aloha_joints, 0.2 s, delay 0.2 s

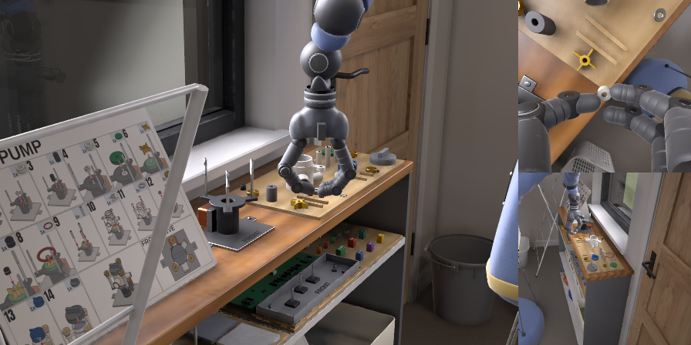R joints 133 8 -126 127 -44 19 -13, 541 49 914, 0 0 -100, -80 -59 0, 6, tips 0 -17 159, 15 15 161, -15 9 159. Torso joints 579. Camera -175 1274 1427, 54 -78 -32, -82 -57 0
[2.317, 0.141, -2.198, 2.217, -0.761, 0.324, -0.234, 0.04, 0.000, -0.017, 0.159, 0.015, 0.015, 0.161, -0.015, 0.009, 0.159, 0.579]

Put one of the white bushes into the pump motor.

[2.403, 0.144, -2.138, 2.146, -0.795, 0.479, -0.179, 0.02, 0.000, -0.015, 0.158, 0.015, 0.012, 0.159, -0.015, 0.009, 0.159, 0.579]
